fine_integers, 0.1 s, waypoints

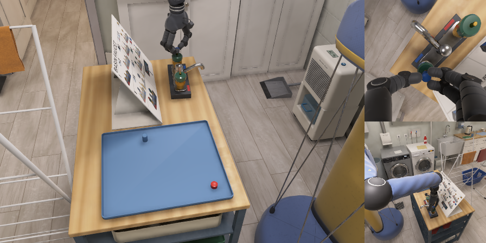R 492 -677 122, 0 -1 -100, 91 42 -1, 10, tips 0 -18 159, 15 14 160, -15 15 160. Camera 881 475 837, -25 -68 -69, -94 34 0
49187,-67655,12226,16918,26468,-135,984,0,-1780,15864,1517,1422,15995,-1517,1486,15975

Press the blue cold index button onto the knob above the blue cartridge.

49199,-67701,11900,16910,26462,-126,0,0,-1422,15713,1517,995,15714,-1517,1101,15785
